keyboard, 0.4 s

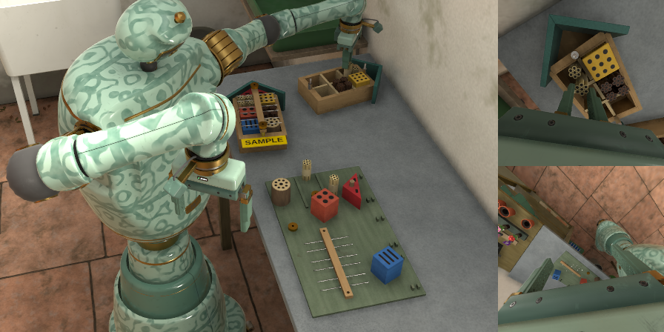R -78 806 773, 0 100 1, -94 -1 35, 110. L 294 1160 1785, 0 100 0, -38 0 -92, 24. Base. Camera 1262, -1 67 74, 100 2 0

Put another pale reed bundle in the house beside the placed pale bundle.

L> f9 x4
